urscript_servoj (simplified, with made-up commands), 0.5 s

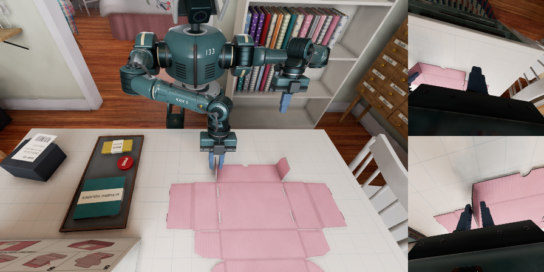R joints 100 -3 -96 64 88 -83 68, 548 70 50, 26 -1 -97, 1 100 0, 20. L joints 113 80 -84 126 99 -101 47, 363 330 144, 27 0 -96, 0 100 0, 0. Torso joints 266. Base. Camera 902 3 584, -67 4 -74, 3 100 3
right: servoj([1.7523, -0.0460, -1.6810, 1.1194, 1.5421, -1.4462, 1.1803])
right: rq_move(208)
left: servoj([1.9786, 1.3998, -1.4623, 2.2025, 1.7362, -1.7544, 0.8171])
left: rq_move(255)
set_torso([0.266])
set_base([0.000, 0.000, 0.0000])

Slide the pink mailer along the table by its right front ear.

right: servoj([1.7479, -0.0464, -1.6823, 1.1193, 1.5394, -1.4427, 1.1824])
right: rq_move(254)
